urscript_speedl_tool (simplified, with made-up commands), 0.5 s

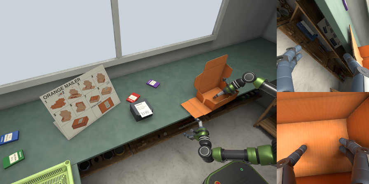R 610 863 894, -18 90 40, 87 -5 49, 86, tips 0 -52 146, 12 50 147, -12 51 147. L 356 936 655, -23 51 83, 48 -68 56, 112, tips 0 65 145, 12 -64 147, -12 -64 146. Base. Camera 1685, 0 68 73, 100 0 0

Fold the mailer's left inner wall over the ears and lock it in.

right: speedl(in_tool([0.000, 0.000, 0.000, 0.00, 0.00, 0.00]), a=5)
right: rq_move(82)
right: set_thumb([0.000, 0.000, 0.000])
right: set_index([0.000, 0.000, 0.000])
right: set_middle([0.000, 0.000, -0.002])
left: speedl(in_tool([0.066, 0.117, -0.044, 0.15, -0.49, -0.04]), a=5)
left: rq_move(29)
left: set_thumb([0.000, 0.000, 0.000])
left: set_index([0.000, 0.000, 0.000])
left: set_middle([0.000, 0.000, 0.000])
set_base([0.000, 0.000, 0.000])
